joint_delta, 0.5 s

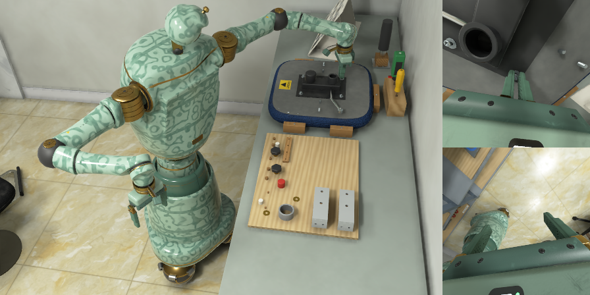R joints 105 93 -97 129 121 -106 70, 358 -408 109, -1 0 -100, 0 -100 0, 110. L joints 86 91 -83 68 123 -98 -126, 371 693 88, 0 1 -100, -74 68 0, 10. Torso joints 240. Base. Camera 1353 -1008 1367, -55 52 -66, 72 69 -6

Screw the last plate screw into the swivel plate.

R500500501500501499501500 L501494502493501495501498 B500500500
